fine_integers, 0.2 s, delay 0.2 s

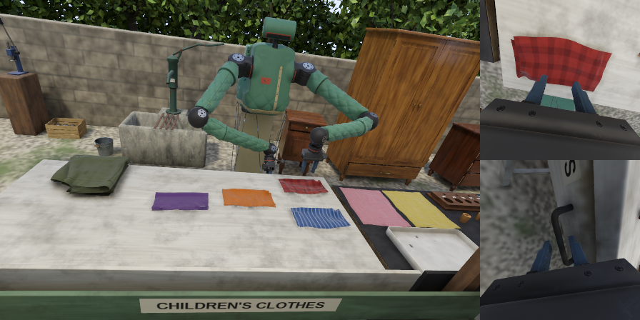R 590 -4 722, 61 1 -79, 79 0 61, 34. L 738 152 912, 0 0 -100, 0 -100 0, 49. Base. Camera 1838 -406 1565, -86 14 -48, 9 99 12
58983,-447,72153,18435,18429,6387,3442,73756,15153,91159,31406,-49,-67,4917,0,0,0

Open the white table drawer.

59826,-470,71118,18436,18427,6393,3442,73747,15143,91168,31407,-49,-67,4917,-11,-5,-1
